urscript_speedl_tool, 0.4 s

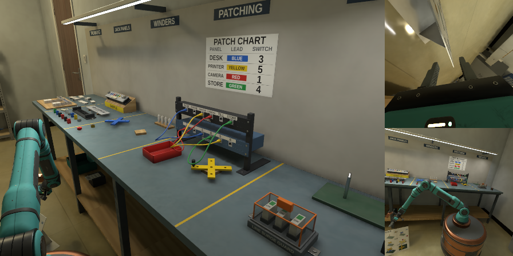R -1097 970 1401, -75 66 4, -48 -50 -72, 49. Base. Camera 1284, 0 31 95, 100 0 0

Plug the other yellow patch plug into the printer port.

speedl(in_tool([0.053, -0.002, 0.061, 0.00, 0.00, 0.00]), a=5)
rq_move(140)
set_base([0.000, 0.000, 0.000])
